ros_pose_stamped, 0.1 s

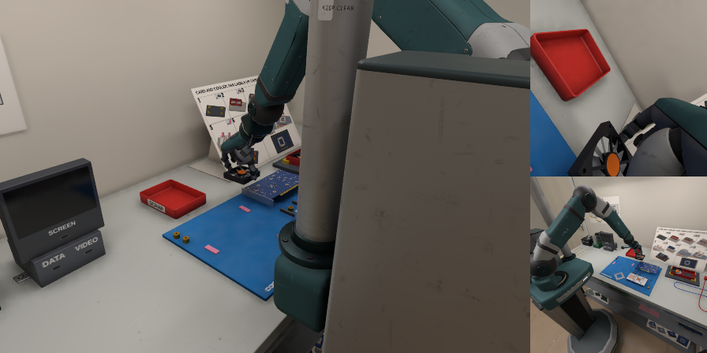R 282 594 87, 31 1 -95, -3 100 0, 44, tips 15 6 124, 15 86 125, 6 45 63. Base. Camera -355 24 478, 72 55 -43, 61 -79 2
pose: {position: {x: 0.2820, y: 0.5937, z: 0.0866}, orientation: {x: -0.016, y: 0.988, z: 0.002, w: 0.155}}
gripper: {position: 0.0443}
thumb: {thumb_x: 0.0152, thumb_y: 0.0062, thumb_z: 0.1244}
index: {index_x: 0.0155, index_y: 0.0861, index_z: 0.1254}
middle: {middle_x: 0.0063, middle_y: 0.0447, middle_z: 0.0626}
base: {forward: 0.0000, left: 0.0000, turn_left: 0.000}

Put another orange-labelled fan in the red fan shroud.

pose: {position: {x: 0.2817, y: 0.5937, z: 0.0868}, orientation: {x: -0.017, y: 0.988, z: 0.003, w: 0.154}}
gripper: {position: 0.0288}
thumb: {thumb_x: 0.0159, thumb_y: 0.0180, thumb_z: 0.1243}
index: {index_x: 0.0161, index_y: 0.0746, index_z: 0.1252}
middle: {middle_x: 0.0063, middle_y: 0.0443, middle_z: 0.0629}
base: {forward: 0.0621, left: 0.0000, turn_left: 0.000}
